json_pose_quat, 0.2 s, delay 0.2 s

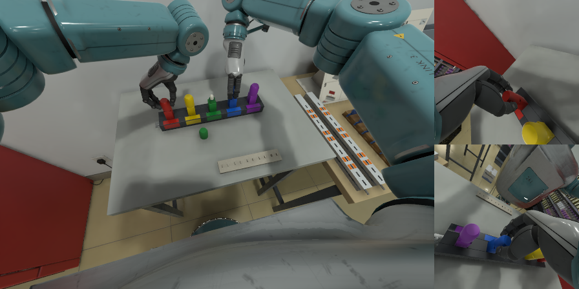R 555 -166 94, 1 -1 -100, -92 39 -1, 23, tips 15 28 124, 24 65 126, 7 66 126. L 553 59 94, 0 -1 -100, -13 -99 1, 23, tips 15 -27 124, 24 -66 125, 6 -65 125. Base. Camera 186 -16 423, 48 -12 -87, -25 -97 0
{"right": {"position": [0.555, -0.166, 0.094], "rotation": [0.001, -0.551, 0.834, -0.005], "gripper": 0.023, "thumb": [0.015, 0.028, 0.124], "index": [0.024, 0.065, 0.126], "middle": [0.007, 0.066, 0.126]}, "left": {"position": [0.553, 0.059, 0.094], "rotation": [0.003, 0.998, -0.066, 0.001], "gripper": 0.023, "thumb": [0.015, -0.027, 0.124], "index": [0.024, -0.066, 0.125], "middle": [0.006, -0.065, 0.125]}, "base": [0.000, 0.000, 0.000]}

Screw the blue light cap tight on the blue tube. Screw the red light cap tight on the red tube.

{"right": {"position": [0.554, -0.167, 0.093], "rotation": [-0.001, -0.288, 0.957, -0.006], "gripper": 0.007, "thumb": [0.016, 0.044, 0.119], "index": [0.023, 0.056, 0.122], "middle": [0.006, 0.057, 0.121]}, "left": {"rotation": [0.002, 0.940, -0.342, -0.004], "gripper": 0.007, "thumb": [0.017, -0.048, 0.118], "index": [0.022, -0.055, 0.122], "middle": [0.006, -0.055, 0.121]}}
